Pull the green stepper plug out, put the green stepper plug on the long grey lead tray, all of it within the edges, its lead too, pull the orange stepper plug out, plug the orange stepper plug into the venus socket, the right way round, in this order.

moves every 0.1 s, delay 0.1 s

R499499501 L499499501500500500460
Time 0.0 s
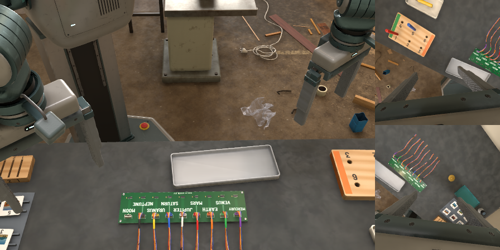C550 R449628328500600500420500440128e366574337 L575649390500600500420500440128e579592474

L495502498499502500460
L488506492498504499460
L479511485497507499460
L472515480496509499460
L465519475495512498475
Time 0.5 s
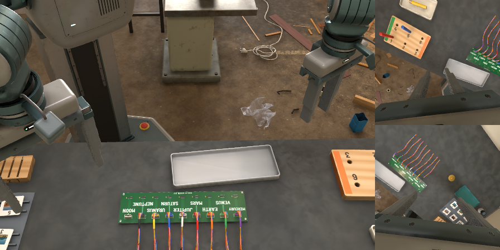C550 R449628328500600500420500440128e366574337 L570652386501600498417499444034e579594473

L461523472494514498500
L457524469494515498500e489512474
L456525468494515498500
L455525467494515498500
L455525467493515498500
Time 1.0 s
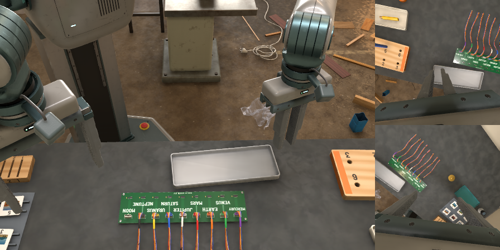C550 R449628328500600500420500440128e366575337 L552662373502599489407498463022e575599463

L455525468493515498500
L455525468493515498500
L456525468493515498500e481516471
L457526469494515498500
L463528472494513498500
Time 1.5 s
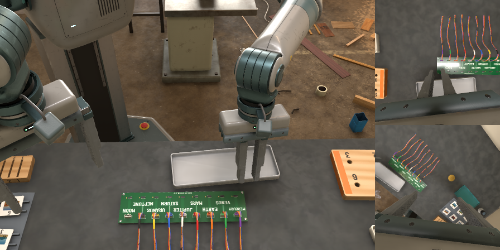C550 R449628328500600500420500440128e366575337 L532674357502598479401499487022e567607450

L471531476495510499500
L483531482497506500500
L491529488498503500500
R501499502 L497523492
L499518496
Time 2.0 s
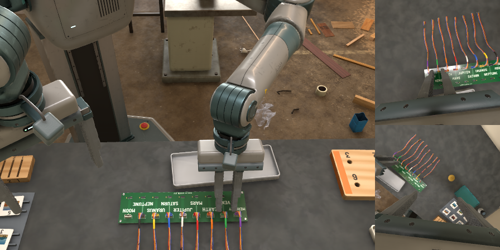C550 R449628328500600500420500440128e366575337 L522688348500597475400500498022e560615442

L500511498
hold
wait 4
L500498502
hold
L500497502
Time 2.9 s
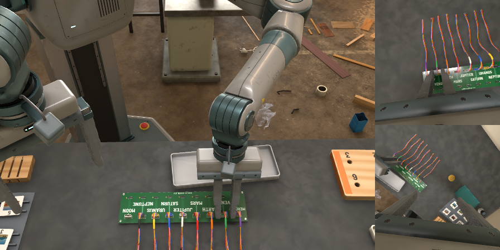C550 R449628328500600500420500440128e366575337 L522692347500597474400500498022e559619441

L500498502
hold
hold
L500502501
L500504500
L500504499500501500500
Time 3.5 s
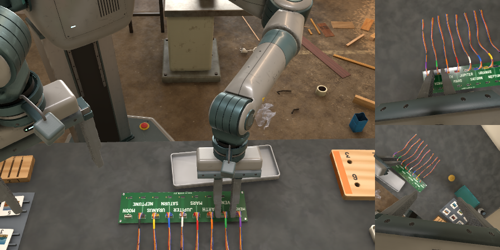C550 R449628328500600500420500440128e366575337 L522692347501597474400500498022e559619441

L500503499
L500502500
hold
L501500501
hold
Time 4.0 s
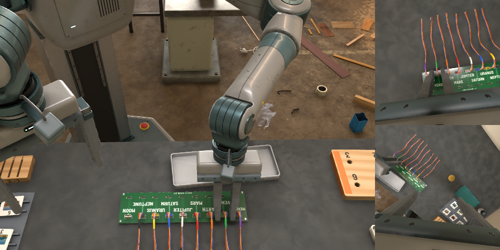C550 R449628328500600500420500440128e366575337 L522694346500597474400500499022e558620441

hold
hold
L500499501500500500489
hold
hold
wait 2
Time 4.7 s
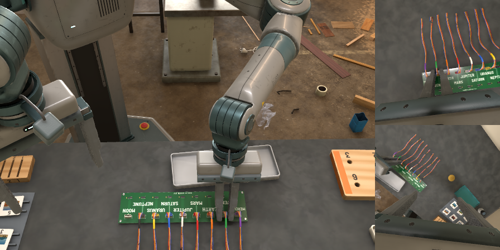C550 R449628328500600500420500440128e366575337 L522694346500597474400500499014e558620440

L500501501
L500503501
L500505501
L501506501
L501506502
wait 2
L500503502500500500490
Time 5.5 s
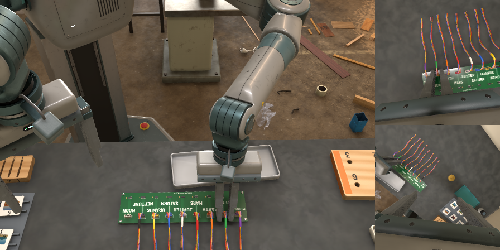C550 R449628328500600500420500440128e366575337 L522694346500597474400500499014e558620441

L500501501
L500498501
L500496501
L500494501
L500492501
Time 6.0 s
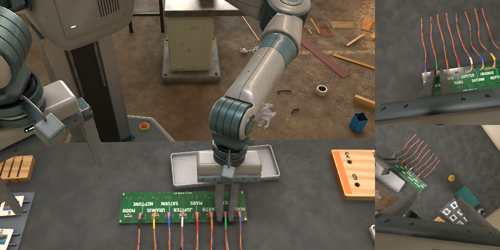C550 R449628328500600500420500440128e366575337 L522694346500597474400500499014e558620440

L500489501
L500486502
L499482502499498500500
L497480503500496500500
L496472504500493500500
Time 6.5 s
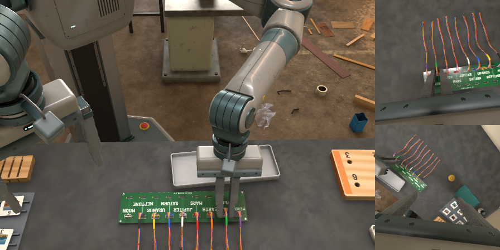C550 R449628328500600500420500440128e366575337 L522689346501596474400500498014e559618441

L494464505500492500500e499479496
L492455506500489500500e498474495
L491449506501487500500e495469492
L488447505501484500500e491469489
L488448504500481500500e489469488
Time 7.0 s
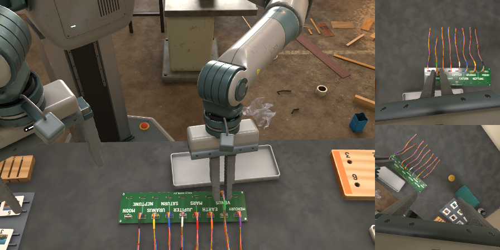C550 R449628328500600500420500440128e366575337 L519673348504596474401500484014e559608439

L486449504500479500500e487469488
L486450505500478500500e486469489
L487451506500478500500
L488454507500479500500
L494464511500479500500
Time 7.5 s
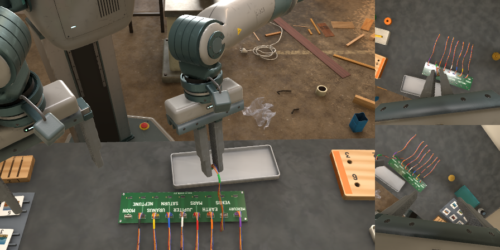C550 R449628328500600500420500440128e366575337 L513649350513596477413500451014e553594435

L500476517500478500500
L506488523500478500500
L510495527500478500500
L511498528501478500500
L512499529501478500500e509496510
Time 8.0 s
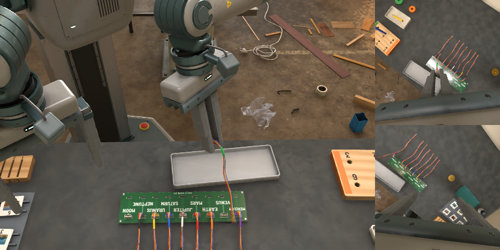C550 R449628328500600500420500440128e366575337 L514641358520596482434500425014e552587435

L512500528501478500500e509494511
L512501528500479500500e510491513
L514504527500478500500e509487514
L516506527500478501500e510492514
L518509526500478501500e511499513
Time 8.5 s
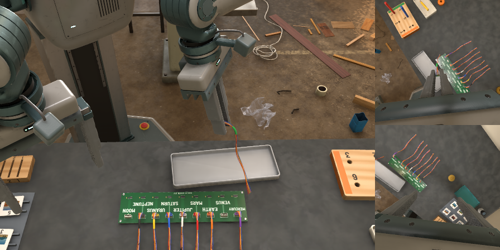C550 R449628328500600500420500440128e366575337 L520642370525596490463500407014e557583441

L518510525500479501500
L517511524500479500500
L516510523501480500500e509499512
L514509521501482500500e506490512
L512506518500485500500e505490511
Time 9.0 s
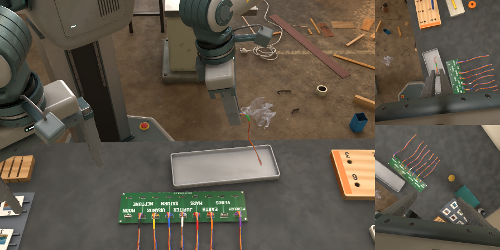C550 R449628328500600500420500440128e366575337 L527647380526597499495500400014e562583447

L509505514500489500500
L507503511500492500500
L505502507500495500500
hold
hold
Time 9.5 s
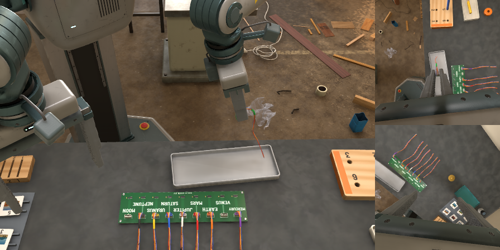C550 R449628328500600500420500440128e366575337 L531649385526597503510500401014e564581451

hold
hold
hold
hold
hold
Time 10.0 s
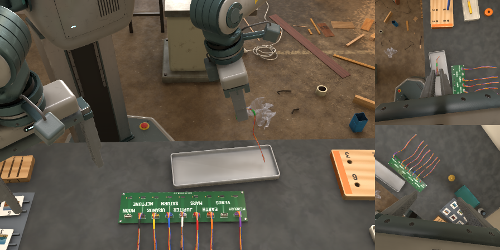C550 R449628328500600500420500440128e366575337 L531649385526597503510500401014e564581451

hold
hold
hold
hold
hold
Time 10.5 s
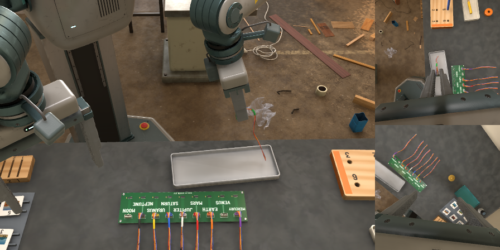C550 R449628328500600500420500440128e366575337 L531649385526597503510500401014e564581451

hold
hold
hold
L499507501
L498516500
L492526499
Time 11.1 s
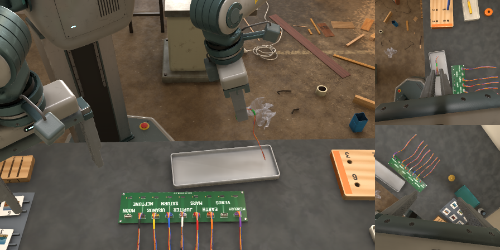C550 R449628328500600500420500440128e366575337 L531649385526597503510500401014e564581451

L485530499
L472533498
L462534497
L456539496
L458543496e479525471
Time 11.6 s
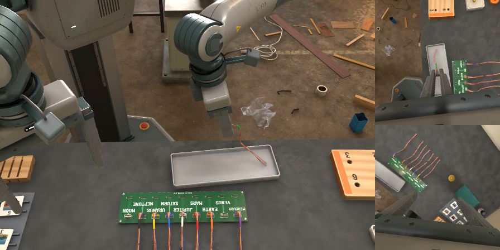C550 R449628328500600500420500440128e366575337 L522663383526597503510500401014e561589444

L462547497e480529474
L467547498e482529478
L474544499
L481539499
L487531500
